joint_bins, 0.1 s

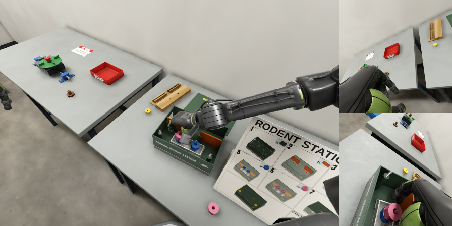R joints 93 46 -123 118 37 -39 66, 440 -125 83, 1 -1 -100, 83 56 1, 49, tips 15 15 125, 24 79 126, 6 78 125, -10 41 62, -21 40 58. L joints 111 82 -91 117 91 -71 17, 434 331 334, 0 1 -100, -94 34 0, 11, tips 15 -29 124, 15 -65 126, 6 -44 74, -10 -40 66, -21 -39 59. Torso joints 462. Base. Camera 99 -14 628, 64 -13 -76, -20 -98 0

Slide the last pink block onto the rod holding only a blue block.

128 128 128 128 128 128 128 130 128 128 128 128 128 128 128 128 128 128 128 128 128 128 128 128 128 128 128 128 128 128 28 128 128 128 128 128 128 128 128 128 128 128 128 128 128 128 128 128 128 128
